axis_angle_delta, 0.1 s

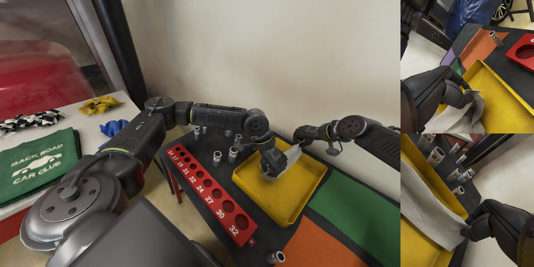R 669 -60 125, 24 -6 -97, 26 96 0, 0, tips 11 30 104, 14 42 105, 6 38 53, -9 36 47, -19 35 42. L 459 1 125, 16 -5 -99, 26 97 -1, 0, tips 12 -32 103, 15 -45 104, 6 -38 52, -8 -36 47, -18 -35 43. Base. Head 36 44. Camera 121 49 550, 58 43 -69, 59 -81 0

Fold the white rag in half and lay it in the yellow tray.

right position: 0.0 0.0 3.2; rotation: -0.28 0.95 0.10 0.1; thumb: 0.3 1.5 -0.5; index: 0.2 -1.3 -0.6; middle: 0.0 0.0 0.0; ring: 0.0 0.0 0.0; little: 0.0 0.0 0.0
left position: 0.0 0.0 3.2; rotation: 0.85 0.42 -0.31 0.1; thumb: 0.2 -1.0 -0.4; index: 0.1 0.9 -0.4; middle: 0.0 0.0 0.0; ring: 0.0 0.1 0.0; little: 0.0 0.0 0.0
base: 0.0 0.0 0.0
